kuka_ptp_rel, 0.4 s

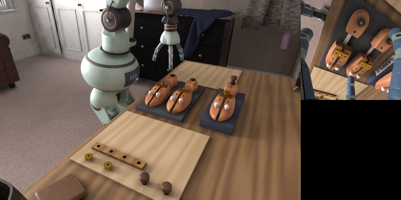R joints 0 4 141 0 28 0, 281 -2 169, 0 0 -100, 100 0 0, 142, tips 0 -82 147, 71 41 147, -71 41 146. Torso joints 281. Base. Camera 698 -956 538, -42 76 -49, 88 48 0

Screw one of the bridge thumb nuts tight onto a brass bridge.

PTP_REL {A1 -0.35, A2 -0.01, A3 0.01, A4 -0.23, A5 0.00, A6 0.55}
SET_base({forward 0.0, left -29.0, turn_left 0.00})
